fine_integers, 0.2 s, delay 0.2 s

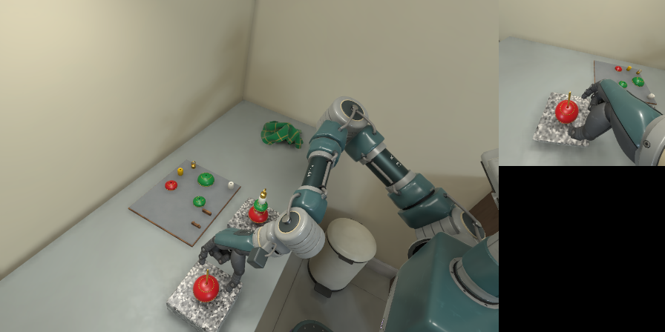R 435 168 870, 4 42 -91, 100 -10 0, 46, tips 15 5 124, 15 89 126, 6 43 74, -10 40 66, -21 39 59. Camera 286 387 1429, 35 -66 -67, -81 -57 14
43462,16818,87010,-20877,-18939,-4606,4631,1529,459,12419,1494,8851,12561,631,4330,7421,-979,4017,6634,-2092,3947,5946

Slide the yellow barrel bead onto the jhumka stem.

47201,10634,88792,-22164,-17622,-4931,4663,1533,413,12419,1502,8834,12554,633,4338,7403,-984,4036,6597,-2062,3950,5956
